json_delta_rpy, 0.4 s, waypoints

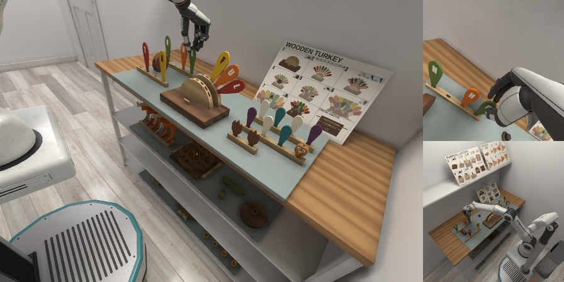R 804 267 1027, 5 1 -100, 98 18 5, 24, tips 21 44 177, 34 89 178, 9 89 178, -14 57 94, -31 56 85. Base. Camera 219 -557 1297, 54 54 -65, 77 -62 12

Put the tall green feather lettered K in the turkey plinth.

{"arm": {"position": {"x": 0.2, "y": -0.5, "z": -15.2}, "rotation": {"roll": 0.4, "pitch": 0.2, "yaw": -0.1}, "thumb": {"thumb_x": 0.1, "thumb_y": 0.4, "thumb_z": 0.1}, "index": {"index_x": -0.2, "index_y": -0.8, "index_z": -0.4}, "middle": {"middle_x": -0.5, "middle_y": -0.6, "middle_z": -0.1}, "ring": {"ring_x": -0.1, "ring_y": 0.1, "ring_z": 0.2}, "little": {"little_x": 0.6, "little_y": 0.0, "little_z": 0.0}}, "base": {"forward": 0.1, "left": 0.1, "turn_left": 0.0}}
